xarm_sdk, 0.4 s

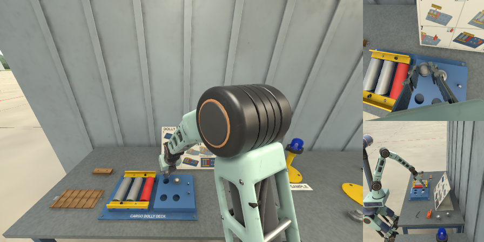R 532 221 119, 44 20 -88, 41 -91 -1, 31. Base. Camera 12 135 664, 91 0 -41, 0 -100 0
arm.set_servo_cartesian([531.9, 221.1, 118.7, -179.7, -28.9, 23.7])
arm.set_gripper_position(194)
base.move(0.0, 0.0, 0.0)

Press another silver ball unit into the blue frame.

arm.set_servo_cartesian([521.1, 222.7, 101.9, -179.5, -28.5, 24.4])
arm.set_gripper_position(0)
base.move(0.0, 0.1, 0.0)
